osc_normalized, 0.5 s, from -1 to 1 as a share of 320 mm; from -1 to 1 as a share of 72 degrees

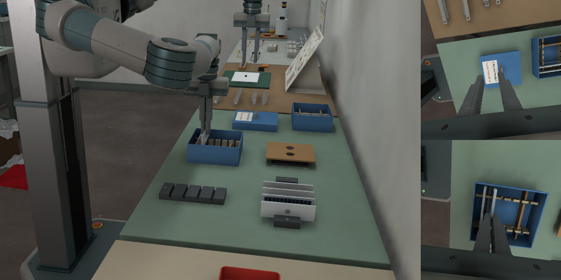R 463 -122 85, 0 0 -100, 100 -1 0, 4. L 566 248 238, 0 -1 -100, 100 0 0, 30. Base. Camera 665 -1352 557, -14 92 -38, 99 16 2

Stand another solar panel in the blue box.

[0.000, 0.000, -0.016, 0.000, 0.000, 0.000, 1.00, 0.000, 0.000, 0.000, 0.000, 0.000, 0.000, 0.53, 0.000, 0.000, 0.000]
